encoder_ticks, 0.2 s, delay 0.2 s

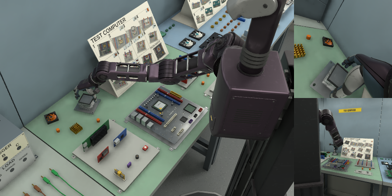R joints 37 25 -20 60 22 -55 15, 622 -289 41, 0 0 -100, 99 -17 0, 72, tips 13 -3 104, 20 82 105, 5 81 105, -9 34 55, -18 33 50. Torso joints 796. Base. Camera 248 641 1043, 8 -69 -72, -99 -11 0
2465,2332,1824,2733,2300,1419,2224,72,13,-3,104,20,82,105,5,81,105,-9,34,55,-18,33,50,796,0,0,2048

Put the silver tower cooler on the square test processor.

2463,2325,1822,2711,2297,1441,2222,72,13,-3,104,20,82,105,5,81,105,-8,34,56,-18,33,50,796,0,0,2048
